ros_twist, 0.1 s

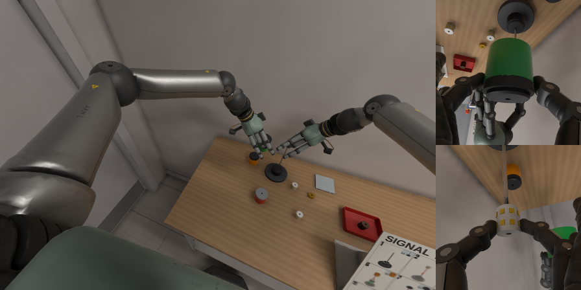R 704 -127 257, 22 53 -82, -92 39 0, 21, tips 0 -20 144, 23 80 145, 0 18 146, -23 84 143. L 651 -8 283, 16 -55 -82, 96 27 1, 51, tips 0 36 145, 23 -78 145, 0 -33 146, -23 -77 145. Base. Camera 133 24 778, 64 21 -74, 31 -95 0

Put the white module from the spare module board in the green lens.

right_twist: {linear: {x: 0.002, y: 0.000, z: -0.030}, angular: {x: 0.00, y: 0.00, z: 0.00}}
right_gripper: {position: 0.006}
right_thumb: {thumb_x: 0.000, thumb_y: 0.000, thumb_z: 0.000}
right_index: {index_x: 0.000, index_y: 0.000, index_z: 0.000}
right_middle: {middle_x: 0.000, middle_y: 0.000, middle_z: 0.000}
right_ring: {ring_x: 0.000, ring_y: 0.000, ring_z: 0.000}
left_twist: {linear: {x: 0.000, y: 0.000, z: 0.000}, angular: {x: 0.00, y: 0.00, z: 0.00}}
left_gripper: {position: 0.036}
left_thumb: {thumb_x: 0.000, thumb_y: 0.000, thumb_z: 0.000}
left_index: {index_x: 0.000, index_y: 0.000, index_z: 0.000}
left_middle: {middle_x: 0.000, middle_y: 0.000, middle_z: 0.000}
left_ring: {ring_x: 0.000, ring_y: 0.000, ring_z: 0.000}
cmd_vel: {linear: {x: 0.000, y: 0.000}, angular: {z: 0.00}}
